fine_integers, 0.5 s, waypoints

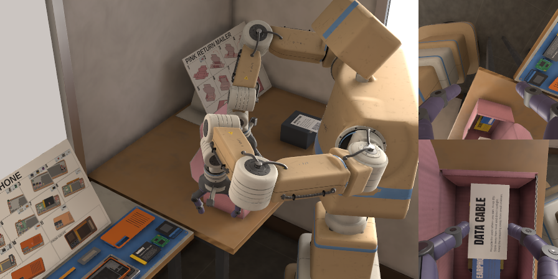R 320 -179 905, -14 -28 -95, -90 44 0, 44, tips 0 -31 146, 0 30 146. L 374 206 1019, -1 -17 -98, 100 -4 0, 72, tips 0 44 146, 0 -44 146. Base. Camera 227 1471 2135, 11 -82 -57, -99 -13 0
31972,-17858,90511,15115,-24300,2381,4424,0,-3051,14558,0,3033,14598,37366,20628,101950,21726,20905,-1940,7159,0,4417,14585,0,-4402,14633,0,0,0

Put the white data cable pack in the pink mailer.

31995,-17778,87077,15113,-24299,2380,2935,0,-1886,14271,0,1375,14215,37368,20645,101949,21728,20906,-1938,7149,0,4418,14580,0,-4412,14625,7,-2,-2
